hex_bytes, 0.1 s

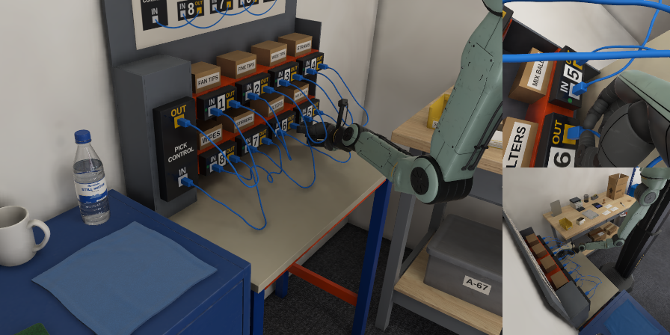R 159 617 1375, -88 15 46, 48 42 77, 0, tips 22 47 129, 25 69 132, 8 52 89, -13 48 80. Base. Camera 714, 1 48 88, 100 -2 0

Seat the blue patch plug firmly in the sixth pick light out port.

800800800800800800FFF7FF7D3801800800800800800800800800800800800800
